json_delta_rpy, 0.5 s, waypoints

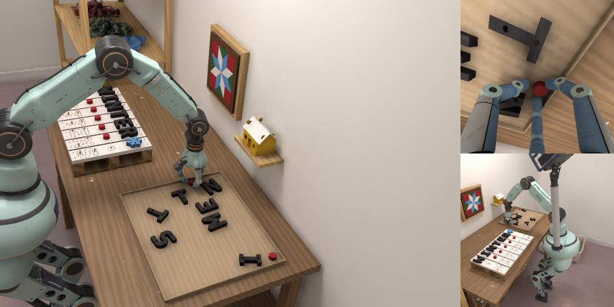R 515 -94 22, 0 0 -100, 7 100 0, 32, tips 0 -24 147, 21 12 146, -21 12 147. Base. Camera -41 -1250 1077, 42 70 -58, 88 -46 9

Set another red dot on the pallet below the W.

{"arm": {"position": {"x": -2.7, "y": 3.5, "z": 0.1}, "grip": 0.04, "thumb": {"thumb_x": 0.0, "thumb_y": 8.1, "thumb_z": -0.4}, "index": {"index_x": -6.8, "index_y": -3.5, "index_z": 0.1}, "middle": {"middle_x": 7.5, "middle_y": -3.9, "middle_z": -0.3}}}
